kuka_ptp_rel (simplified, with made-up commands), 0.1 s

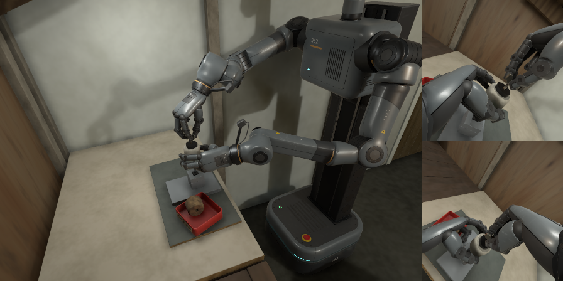R joints 67 21 -53 80 36 -75 50, 691 61 237, 5 2 -100, 97 25 6, 5, tips 16 32 124, 24 51 124, 6 56 124, -14 43 56. L joints 18 18 -22 95 25 -27 78, 692 64 170, 37 -88 -30, -92 -39 0, 64, tips 17 -6 124, 27 -87 125, 6 -87 125, -13 -40 67. Torso joints 673. Base. Camera 855 707 653, -28 -78 -55, -92 38 -6

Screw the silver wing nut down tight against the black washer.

R: PTP_REL {A1 -0.13, A2 -0.05, A3 -0.08, A4 -0.09, A5 -0.11, A6 0.17, A7 0.02}
R: GRIP(0.0)
L: GRIP(64.0)
